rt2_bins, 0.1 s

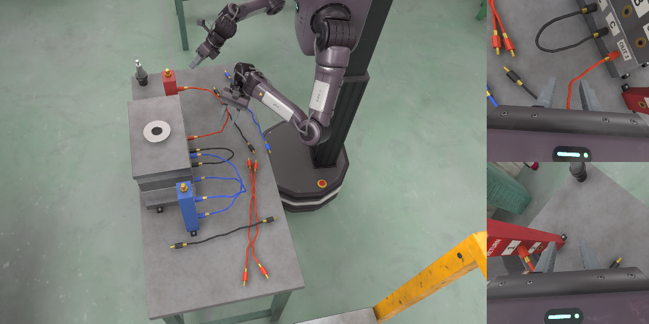R 523 -56 212, 62 6 -78, -43 -81 -40, 38. L 409 175 121, 36 41 -84, 90 -40 18, 38. Base. Camera 440 1141 1348, -6 -53 -85, -100 8 1

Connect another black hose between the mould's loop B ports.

0 128 129 128 128 128 128 167 128 129 128 128 128 128 166 128 129 128
